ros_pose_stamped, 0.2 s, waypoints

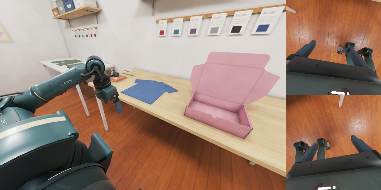R 291 -380 926, 18 0 -98, 0 -100 0, 110. L 283 434 913, 17 0 -99, 1 -100 0, 110. Base. Head 42 30. Camera 96 61 1200, 64 58 -50, 67 -74 0
right_pose: {position: {x: 0.2907, y: -0.3802, z: 0.9263}, orientation: {x: 0.996, y: 0.002, z: 0.089, w: 0.000}}
right_gripper: {position: 0.1100}
left_pose: {position: {x: 0.2825, y: 0.4339, z: 0.9127}, orientation: {x: 0.996, y: 0.007, z: 0.084, w: 0.002}}
left_gripper: {position: 0.1100}
base: {forward: 0.0000, left: 0.0000, turn_left: 0.000}
head: {pan: 0.734, tilt: 0.525}

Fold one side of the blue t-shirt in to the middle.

right_pose: {position: {x: 0.2909, y: -0.3802, z: 0.9262}, orientation: {x: 0.996, y: 0.003, z: 0.089, w: 0.000}}
left_pose: {position: {x: 0.2827, y: 0.4339, z: 0.9126}, orientation: {x: 0.996, y: 0.007, z: 0.084, w: 0.002}}
base: {forward: 0.0165, left: 0.0267, turn_left: 0.007}
